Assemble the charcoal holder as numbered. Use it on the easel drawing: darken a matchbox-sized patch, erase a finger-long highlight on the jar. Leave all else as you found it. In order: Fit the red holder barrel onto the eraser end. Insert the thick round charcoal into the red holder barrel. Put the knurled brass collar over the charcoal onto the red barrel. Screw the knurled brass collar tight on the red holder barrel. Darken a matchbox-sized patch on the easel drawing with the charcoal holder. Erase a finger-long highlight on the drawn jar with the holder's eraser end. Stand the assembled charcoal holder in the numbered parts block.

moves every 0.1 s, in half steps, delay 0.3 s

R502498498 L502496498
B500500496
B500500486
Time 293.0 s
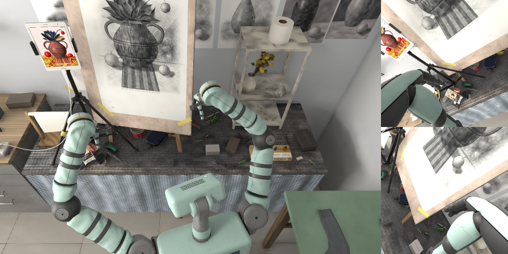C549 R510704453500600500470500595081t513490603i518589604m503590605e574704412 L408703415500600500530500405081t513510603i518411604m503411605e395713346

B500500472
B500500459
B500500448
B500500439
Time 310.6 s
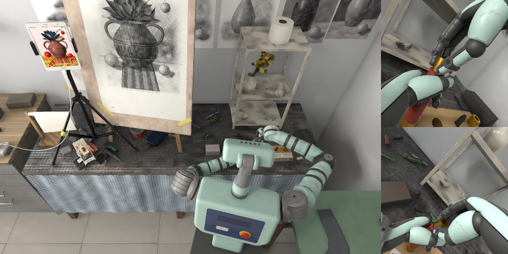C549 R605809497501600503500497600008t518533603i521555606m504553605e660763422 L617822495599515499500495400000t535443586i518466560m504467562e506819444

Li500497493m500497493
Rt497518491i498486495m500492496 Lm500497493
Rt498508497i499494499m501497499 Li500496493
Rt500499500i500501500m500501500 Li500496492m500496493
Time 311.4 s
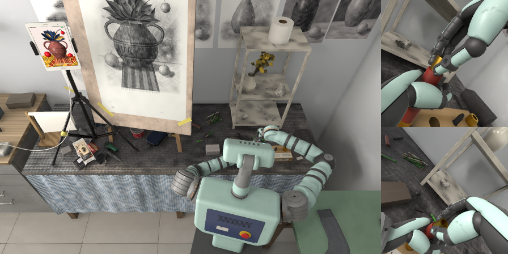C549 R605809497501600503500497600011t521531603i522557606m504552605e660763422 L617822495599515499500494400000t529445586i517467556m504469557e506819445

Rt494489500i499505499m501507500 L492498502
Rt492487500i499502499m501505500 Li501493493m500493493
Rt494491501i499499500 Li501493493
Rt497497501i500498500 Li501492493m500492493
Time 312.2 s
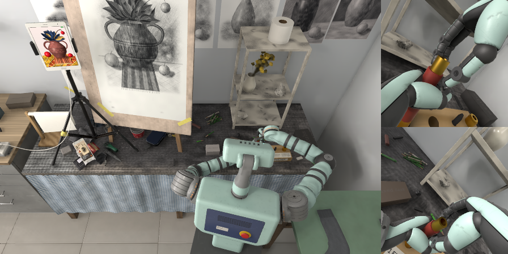C549 R605808497501600503500497600030t513518605i520561605m505560605e660762422 L617822495599514499500494400000t529445586i517467555m504468555e505819445

R548470499498496500500
R574490500496494500500
R584508500
R580522500498496502500e529510465
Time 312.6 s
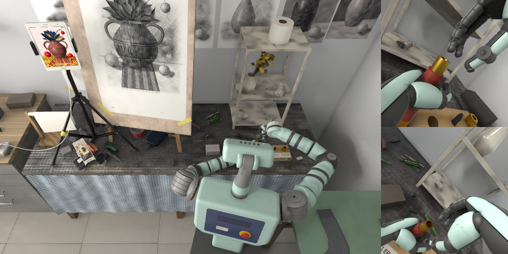C549 R611801497501600502498498600030t513518605i520560605m505560605e663758419 L616822496599514499500494400000t529445586i517467555m505468555e505819445

R564538499
R546552499500498500500 Lm500491494
R532558499 Lm500492494
R524560499 Li501492493
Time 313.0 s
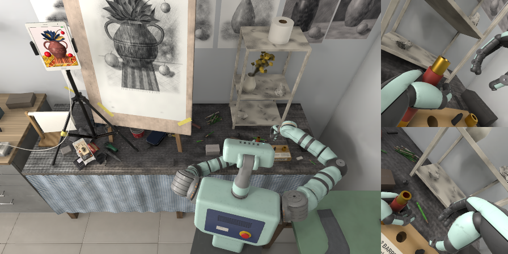C549 R627805497500600500495500600030t513518605i520560605m505560605e669759412 L616822495599515499500494400000t529445586i517467555m505468555e505819445

R518550498
R512534500
R504516500
Lm501492494
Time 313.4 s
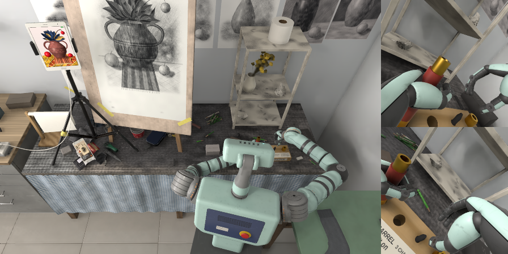C549 R634818497500600500495500600030t513518605i520560605m505560605e671766409 L616822496599515499500494400000t529445586i517467555m504468555e505819445

hold
R498496498
hold
hold
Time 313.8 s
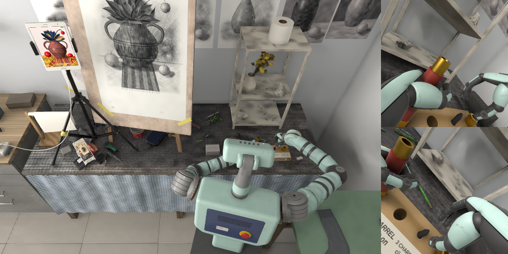C549 R635821497500600500495500600030t513518605i520560605m505560605e671768408 L616822496599515499500494400000t529445586i517467555m504468555e505819445

hold
hold
hold
R492508498
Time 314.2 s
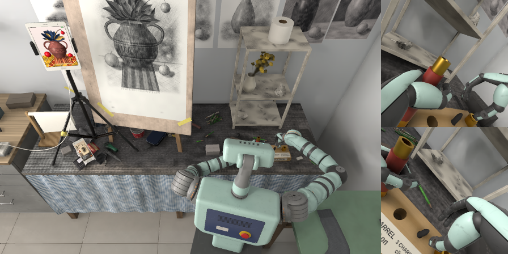C549 R636821497500600500495500600030t513518605i520560605m505560605e671768408 L616822496599515499500494400000t529445586i517467555m505468555e505819445

R486524498
R488534498498498500500 Li502492493
R492540498 Lm501492495
R496536498
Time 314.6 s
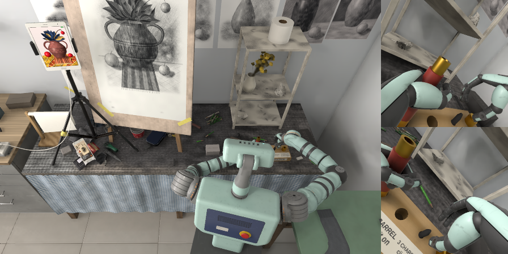C549 R634824497500600500495500600030t513518605i520560605m505560605e671770409 L616822496599515499500494400000t529445586i517467555m505468555e505819445

R496524498
R496512498
hold
R498496500 Li501492493m500492494
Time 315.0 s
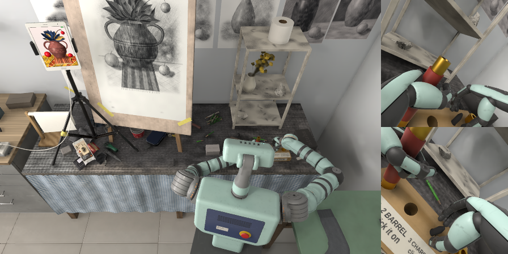C549 R634832497500600499494501600030t513518605i520560605m505560605e670773409 L616822496599515499500494400000t529445586i517467555m505468555e505819445

hold
hold
hold
Rt499506500i500494500m501496501
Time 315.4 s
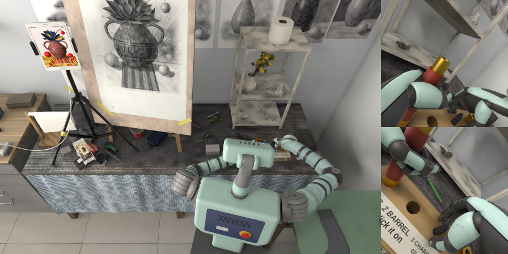C549 R633833497500600499494501600030t513518605i520560605m505560605e669775409 L616822496599515499500494400000t529445586i517467555m505468555e505819445

hold
Rt500506500i500494500m500495500
Rt500505500i500494500m500494500
Rt500505500i500494500m500494500
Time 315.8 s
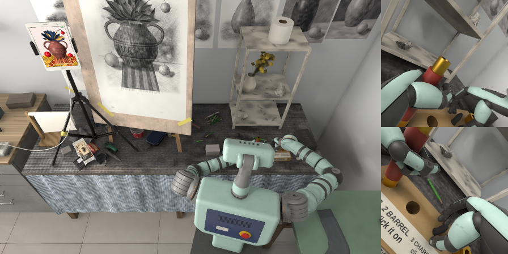C549 R633833497500600499494501600022t513522605i520556606m506557606e669775409 L616822496599515499500494400000t529445586i517467555m504467555e505819445

Rt500506500i500494500m500494500
Rt500506500i500494500m500494500
Rt500506500i500494500m500494500
Rt500502499m500498499
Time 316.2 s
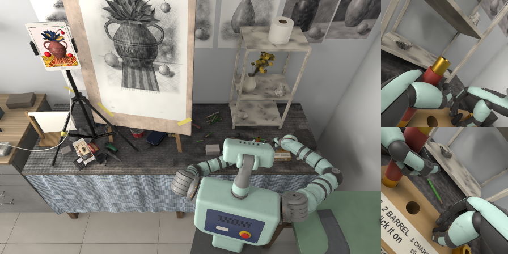C549 R633833497500600499494501600009t513528605i520549606m505550606e669775409 L616822496599515499500494400000t529445586i517467555m504467555e505819445

Rt500509497i499497498m500496497
Rt501515494i498495497m499494496
Rt502519493i498494497m499492496
R498486498t502517493
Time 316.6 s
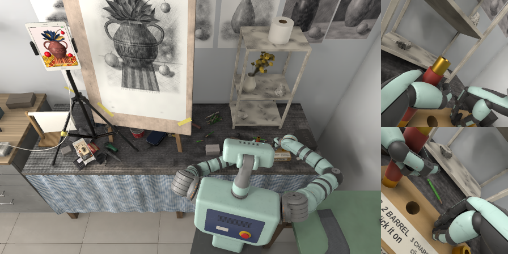C549 R633833497500600499494501600005t513529605i521545606m506548606e669775409 L616822496599515499500494400000t529445586i517467555m504467555e505819445

R498466498i498493497m500491496
R498438498t501516494i498492497
R496414498
R496398500
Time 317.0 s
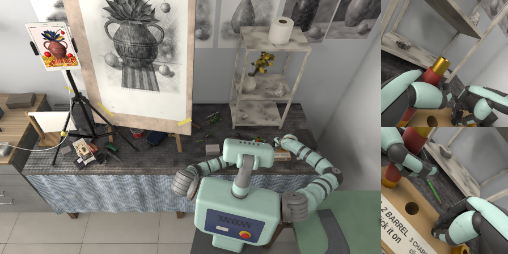C549 R634830497500600500494500600003t513532604i520546605m505549606e670773409 L616822496599515499500494400000t529445586i517467555m504467555e505819445

R494392500
R484396500t500511496i499495498m499492496e496444508 Lm501492493
R464406499
R444424501
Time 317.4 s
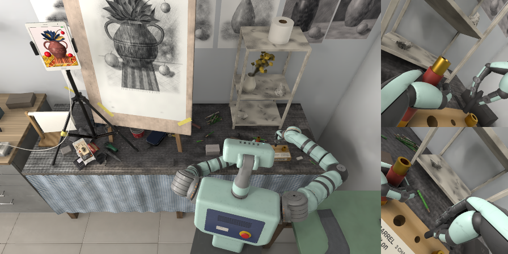C549 R633809497500600500494500600003t513531604i520545605m506549606e671763409 L616822496599515499500494400000t529445586i517467555m504467555e505819445

R424448502m499493497 Lm501492494
R412470502
R410488502t501513495
R422496502t501514495i498495498m500491496
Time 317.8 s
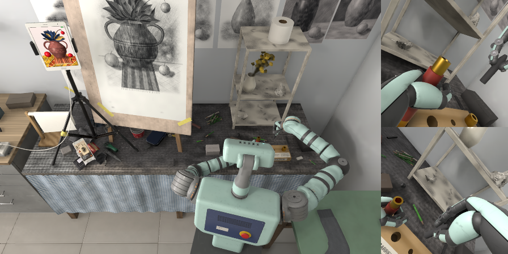C549 R622793497500600499494501600003t513531604i521545605m506548605e667754414 L616822496599515499500494400000t529445586i517467555m505468555e505819445

R442496501t501516494i498494497
R464496499m499490495
Lm500492494
R496498498i498494498
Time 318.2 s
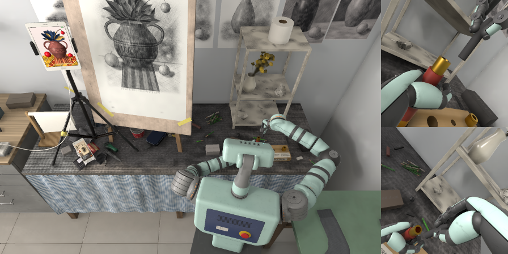C549 R606792498500600499494501600003t513531604i520545605m506549606e660752422 L616822496599515499500494400000t529445586i517467555m505468555e505819445

hold
hold
R498510500
R498520502
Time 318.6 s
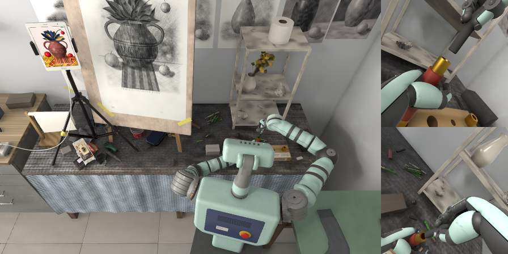C549 R604792498500600499494501600002t513532604i520545605m504548606e659752423 L616822496599515499500494400000t529445586i517467555m505468555e505819445

R498522500
R498520498
R498516498
R498514498
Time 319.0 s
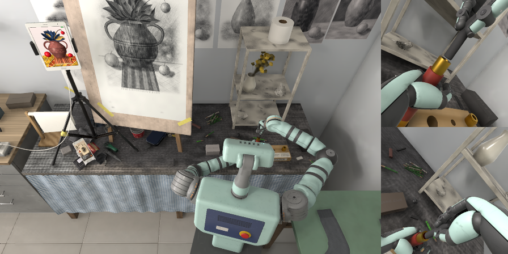C549 R604795498500600499494501600002t513532604i520545605m504548606e659753423 L616822496599515499500494400000t529445586i517467555m505468555e505819445

R498512498
R498510498
hold
hold
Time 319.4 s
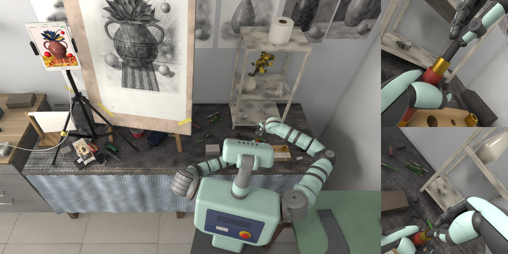C549 R604798498500600500494500600002t513532604i520545605m504548605e659756423 L616822495599515499500494400000t529445586i517467555m505468555e505819445

Rt500511496i499495498m500492497
Rt500504499i500498499m500497499
Rt500499500i500501500m500501500
Rt500499500i500502500m500501500
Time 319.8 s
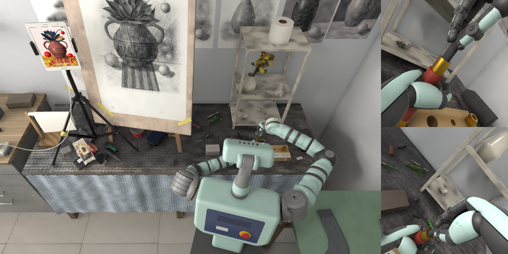C549 R604799498500600500494500600002t513532604i520545605m504548605e659756423 L616822496599515499500494400000t529445586i517467555m505468555e505819445

Rt500498500i500502500m500502500
Rt500498500i500503500m500502500
R498498498t500495499i501508500m500506499
Rt500491500i499512500m501509499
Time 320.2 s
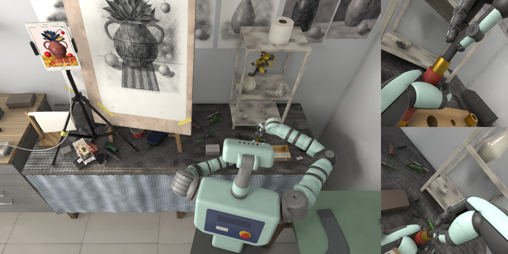C549 R604799498500600499494501600006t513530604i521546605m504550606e659756423 L616822496599515499500494400000t529445586i517467555m505468555e505819445

Rm501506500
Ri499505500 Li501492492
hold
hold
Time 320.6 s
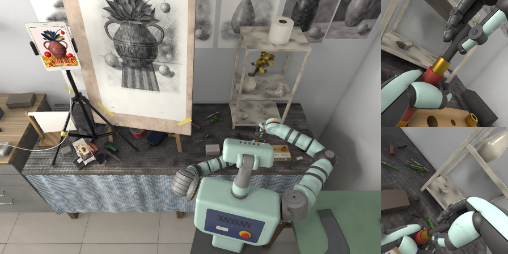C549 R604799498500600499494501600023t513522604i520557605m505558605e659756423 L616822496599515499500494400000t529445586i517467555m505468555e505819445

R498494498
R498478500498502502500
R500462500496502504500
R502452498494500504500 Li502492493
